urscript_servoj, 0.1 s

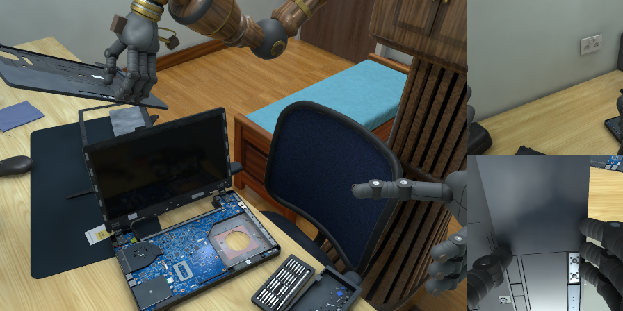R joints 43 12 88 10 -100 -95, 728 -329 1114, 51 -3 -86, -5 100 -7, 60, tips 0 -39 145, 23 38 147, 0 38 147, -23 38 147. L joints 8 27 115 52 -35 61, 663 254 1162, 91 -41 -7, -42 -89 -19, 126, tips 0 76 145, 23 -74 147, 0 -74 147, -23 -74 147. Torso joints 834. Camera 1008 369 1513, -50 -60 -63, -77 64 0
servoj([0.7484, 0.2148, 1.5444, 0.1828, -1.7524, -1.6625]) # right
rq_move(135) # right
set_thumb([0.000, -0.039, 0.145]) # right
set_index([0.023, 0.038, 0.147]) # right
set_middle([0.000, 0.038, 0.147]) # right
set_ring([-0.023, 0.038, 0.147]) # right
servoj([0.1323, 0.4789, 2.0024, 0.9051, -0.6118, 1.0670]) # left
rq_move(0) # left
set_thumb([0.000, 0.076, 0.145]) # left
set_index([0.023, -0.074, 0.147]) # left
set_middle([0.000, -0.074, 0.147]) # left
set_ring([-0.023, -0.074, 0.147]) # left
set_torso([0.834])

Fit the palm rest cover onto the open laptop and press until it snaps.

servoj([0.8367, 0.1337, 1.4741, 0.1680, -1.7875, -1.5661]) # right
rq_move(165) # right
set_thumb([0.000, -0.010, 0.137]) # right
set_index([0.023, 0.022, 0.144]) # right
set_middle([0.000, 0.022, 0.144]) # right
set_ring([-0.023, 0.022, 0.144]) # right
servoj([0.1314, 0.4809, 2.0029, 0.9074, -0.6105, 1.0668]) # left
